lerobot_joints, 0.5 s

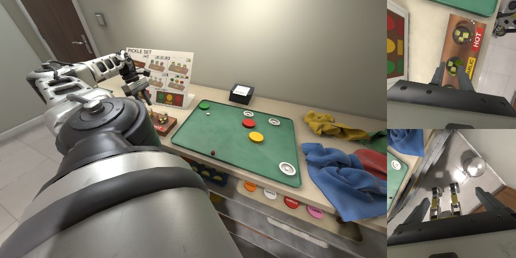R joints 133 40 -102 104 -55 98 -117, 372 -156 316, 0 0 -100, 0 -100 0, 110. L joints 96 116 -97 63 -72 92 -105, 139 684 87, 21 -27 -94, -78 -62 0, 30. Torso joints 378. Base. Head 63 42. Camera 79 74 439, 34 66 -67, 89 -46 0
{"right_j1.pos": 132.8, "right_j2.pos": 40.4, "right_j3.pos": -102.0, "right_j4.pos": 104.2, "right_j5.pos": -54.9, "right_j6.pos": 98.3, "right_j7.pos": -117.2, "right_grip.pos": 100, "left_j1.pos": 96.2, "left_j2.pos": 116.2, "left_j3.pos": -97.2, "left_j4.pos": 62.8, "left_j5.pos": -72.2, "left_j6.pos": 92.4, "left_j7.pos": -104.9, "left_grip.pos": 28, "t1.pos": 378.3, "forward.pos": 0.0, "left.pos": 0.0, "turn_left.pos": 0.0, "pan.pos": 62.5, "tilt.pos": 41.7}

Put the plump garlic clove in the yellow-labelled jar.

{"right_j1.pos": 132.7, "right_j2.pos": 40.4, "right_j3.pos": -102.0, "right_j4.pos": 104.1, "right_j5.pos": -54.9, "right_j6.pos": 98.3, "right_j7.pos": -117.2, "right_grip.pos": 100, "left_j1.pos": 94.5, "left_j2.pos": 115.2, "left_j3.pos": -94.8, "left_j4.pos": 67.9, "left_j5.pos": -73.3, "left_j6.pos": 91.2, "left_j7.pos": -99.0, "left_grip.pos": 28, "t1.pos": 378.3, "forward.pos": -0.2, "left.pos": 0.0, "turn_left.pos": 0.0, "pan.pos": 62.4, "tilt.pos": 41.7}
